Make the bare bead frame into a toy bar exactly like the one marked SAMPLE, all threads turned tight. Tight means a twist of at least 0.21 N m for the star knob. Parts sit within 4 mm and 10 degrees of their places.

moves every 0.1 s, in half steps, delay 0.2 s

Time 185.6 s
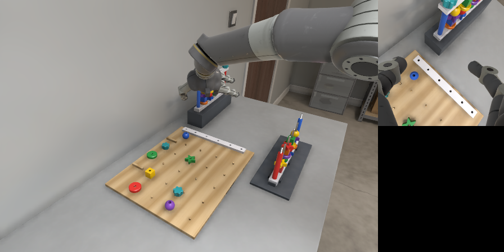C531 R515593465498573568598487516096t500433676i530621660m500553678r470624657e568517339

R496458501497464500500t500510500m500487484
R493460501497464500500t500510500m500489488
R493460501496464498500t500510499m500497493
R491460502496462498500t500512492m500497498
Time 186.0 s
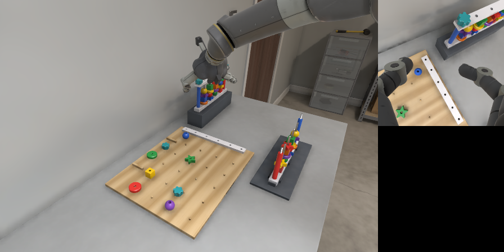C531 R513583465480574564589487543068t500444676i530621660m500535664r470624657e579500343

R488462501496462501500t500512487m500497499
R486464501496464501500t500512484
R480466500496464498500t500510490m500499499
R473480501496462498500t500501502i500502498m500496499r500498502
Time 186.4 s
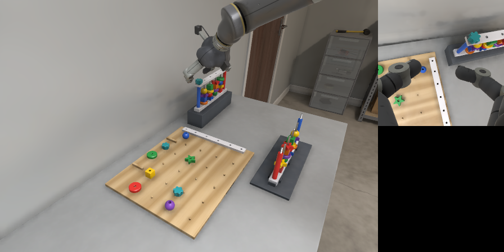C531 R511576465466576556575487564051t500457669i530621660m500532660r470624657e592490353

R470496503497462500500t500495504i500504496m500499500r500501500
R474514502497462500500t500500498i500504496m500500501
R477528500499462498500t500503495
R483536501498464497500t500505496m500501500
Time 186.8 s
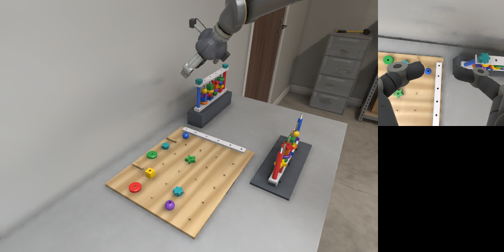C531 R504571464452577541551487585043t500462663i530620661m500529660r470625657e601489365

R487538503496464498500
R490540503497462500500
R494542502499462498500t500502500
R493544501499462498500
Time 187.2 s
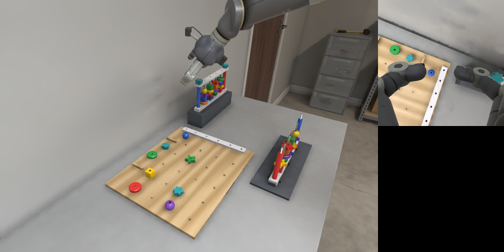C531 R500578464444579525525487596040t500466658i530620661m500530660r470625657e605496377

R493546501499464498500
R496546501499464498500
R497546500499464498500
R497548500500464497500
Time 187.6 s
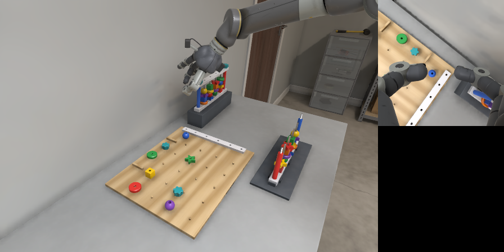C531 R498587464441580510499487599038t500468658i530620661m500530660r470625657e606507388

R498550501500464497500
R497556500499470498500
R498564501499480498500
R500568500500490500500
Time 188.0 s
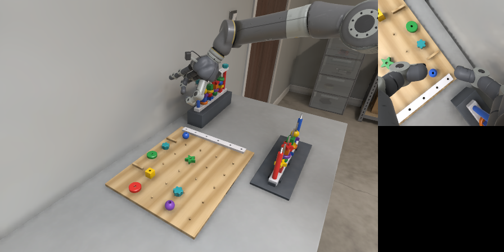C531 R498599464442581492469487594038t500468658i530620661m500530660r470625657e604523396

R500570500
R500570500
R498570501
R500572500
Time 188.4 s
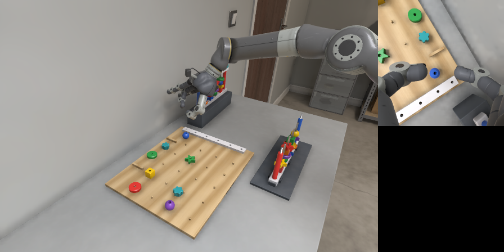C531 R498614464443581487462488592038t500468658i530620661m500530660r470625657e601537399

R500570500
R500562500
R500550500
R500528500
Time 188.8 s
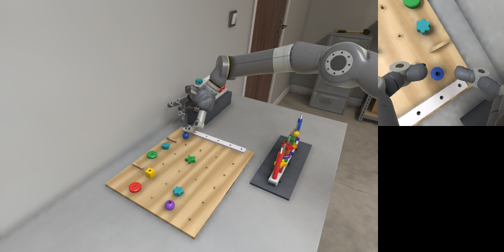C531 R498630464443581487462488592038t500468658i530620661m500530660r470625657e600546400

hold
hold
hold
hold
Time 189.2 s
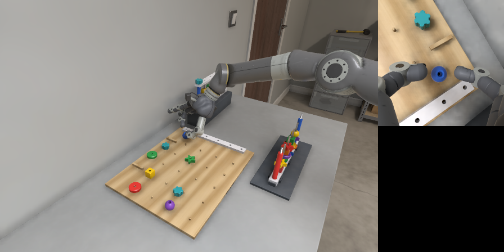C531 R498635464443581488462488592038t500468658i530620661m500530660r470625657e599551401

R501500502502500496500
R503504500504502495500
R502510499504502495500
R503516500502502493500
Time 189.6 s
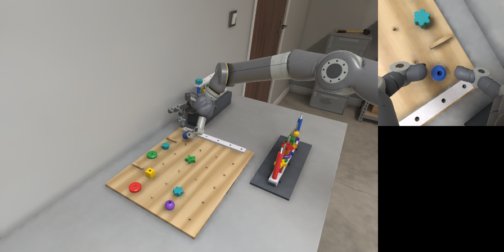C531 R498635464444582488462488592038t500468658i530620661m500530660r470625657e599551400

R503526500
R500530500
R501526502
R500520500t500504500m500496500
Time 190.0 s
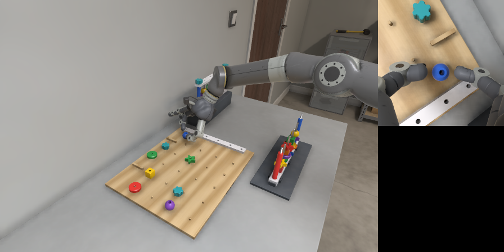C531 R499640464447584490463488592038t500468658i530620661m500530660r470625657e598552399

R500510500t500512500m500488500
Rm500488500
Rt500499500m500499500
Rt500498498i500503497m500498497r500497503
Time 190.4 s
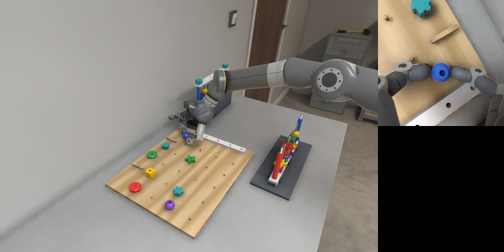C531 R499643464447584490463488592026t500474658i530620661m500523660r470625657e597556399

R500504500t500501497i500499500m500494495r500493506
Rt500504497i500496503m500492496r500493506
Ri500495504r500492506
Rt500506498i500496503m500492498r500492506
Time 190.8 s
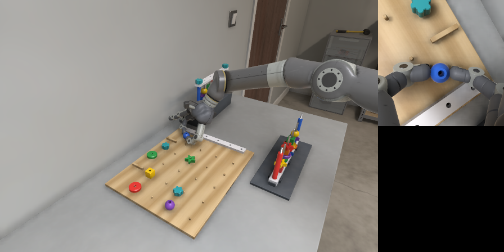C531 R499643464447584490463488592025t500473657i530616664m500522658r470621661e597556399

Ri500497502r500492506
Rr500492505
Ri500499500r500492505
Rm500491497r500492505
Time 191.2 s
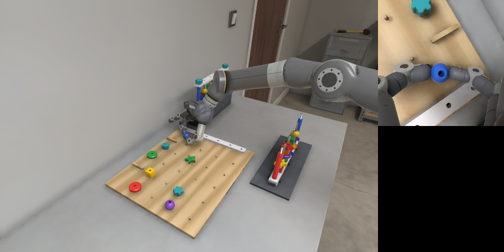C531 R499643464447584490463488592024t500474657i530608670m500522659r470611668e597556399

R500498500r500492505
R500494500
R500484497i500505497r500495503
R502468496
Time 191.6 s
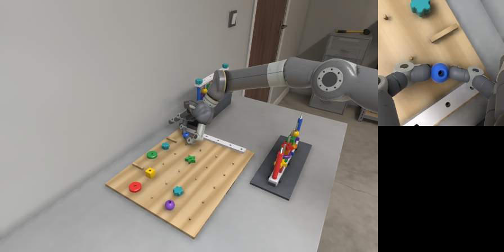C531 R499643464447584491463487592024t500474657i530603674m500522659r470605672e597556399

R513454490500498500500
R529448482e540408512
R540444474500496500500e547398509
R555444463500494500500e554394504
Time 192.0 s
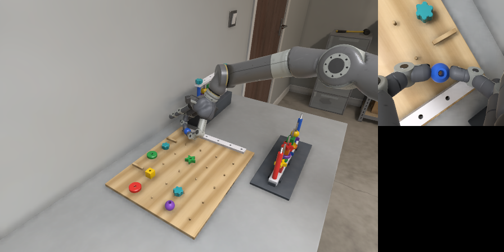C531 R501636463447584490463487592024t500474657i530607671m500522659r470601674e599548400

R566448454500494500500
R574454452499494498500
R578458450499494498500
R578464447497492500500
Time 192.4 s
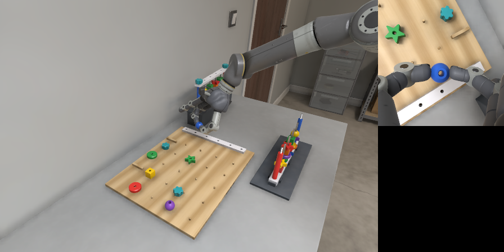C531 R513624454447584489460486590024t500474657i530608671m500522659r470601674e612523401

R578466447497492500500
R579468449499492498500
R580472446498492497500
R580474446496492498500
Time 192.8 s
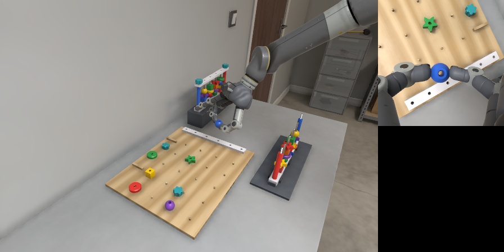C531 R531616443447584487456486588024t500474657i530608671m500522659r470601674e627505397

R581476447497492500500
R581478447497492500500
R581480445497492500500
R582484446497492500500
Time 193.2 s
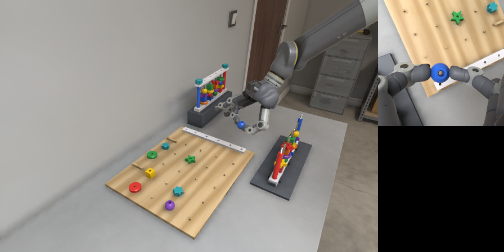C531 R549610430449584484451486586024t500474657i530608671m500522659r470601674e641491391

R582488446497494500500
R582494446499494498500
R578500447499494498500
R559512462497496500500
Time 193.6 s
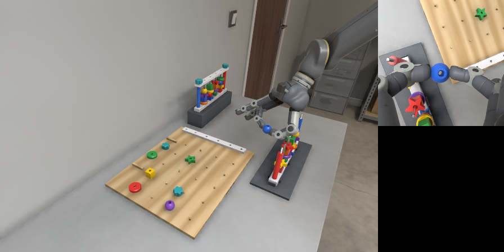C531 R568607418449584482447486584024t500474657i530608671m500522659r470601674e653482381

R537522476
R518518491497498500500
hold
R500500500
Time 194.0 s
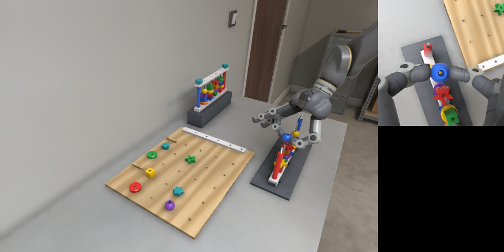C531 R579610410450584480445487583024t500474657i530608671m500521659r470601674e660478376

hold
hold
R498502501
R498504501
R498504501
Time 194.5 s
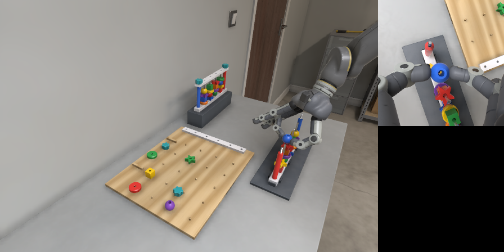C531 R579610410450584480445487582024t500474657i530608671m500522659r470601674e660478377

R500504500
R500504500
R500506500e506506508
R500506500
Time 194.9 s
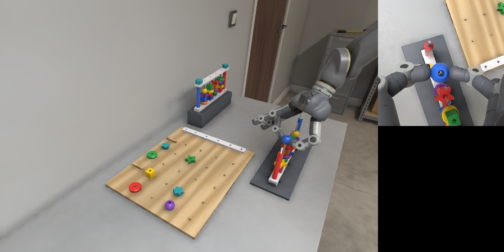C531 R579611411450584480445487582024t500474657i530608671m500522659r470601674e660479378

R500506500
R500508500
R500512500
R500526500
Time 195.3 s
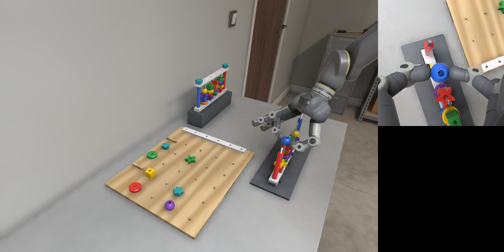C531 R579612411450584480445487582024t500474657i530608671m500522659r470601674e661480379

R500540500
R500550500
R500556500
R500550500
